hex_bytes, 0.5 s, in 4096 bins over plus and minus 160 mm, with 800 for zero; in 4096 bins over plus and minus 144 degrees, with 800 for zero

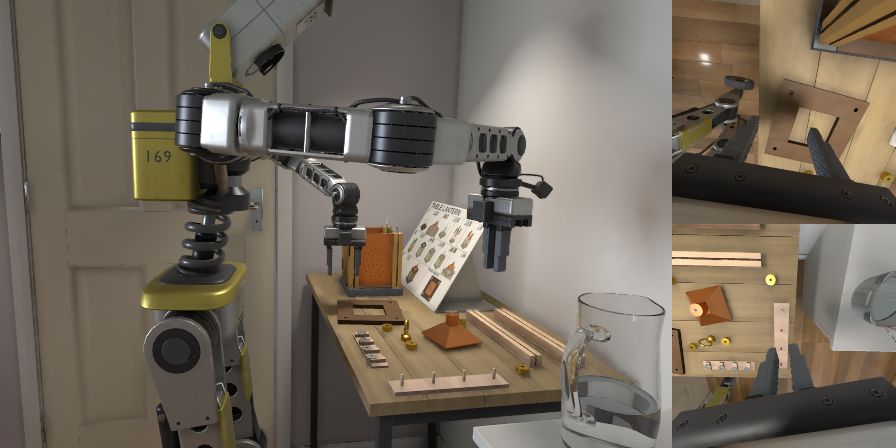R 288 186 832, 0 100 0, 42 0 -91, 16. L 26 311 1260, -1 100 0, 100 1 4, 63. Base. Camera 1199, 0 14 99, 100 -2 0

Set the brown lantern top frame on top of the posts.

800800800800800800DB7666842A398017FE8156E8800800800
